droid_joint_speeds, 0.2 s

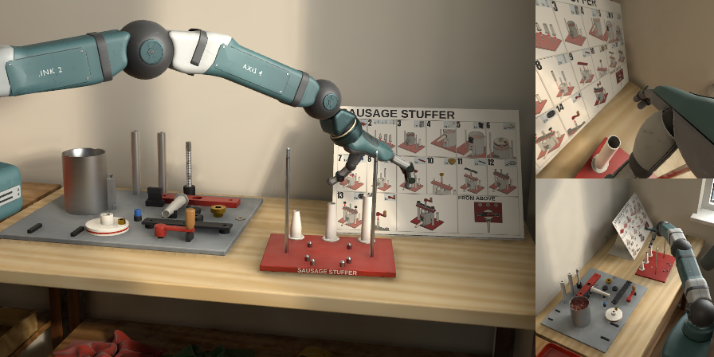R joints 49 72 41 26 29, 620 -590 989, 31 10 -95, 32 -95 0, 96, tips 14 -34 109, 20 127 110, 4 123 112. Torso joints 730. Base. Camera -888 -818 1391, 93 28 -25, 29 -96 1

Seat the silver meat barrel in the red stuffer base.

[0.00, 0.00, 0.00, 0.00, 0.00, 0.00, 0.007, -0.001, -0.003, 0.000, 0.000, 0.000, -0.003, 0.020, -0.009, 0.000, 0.000, 0.000, 0.00]
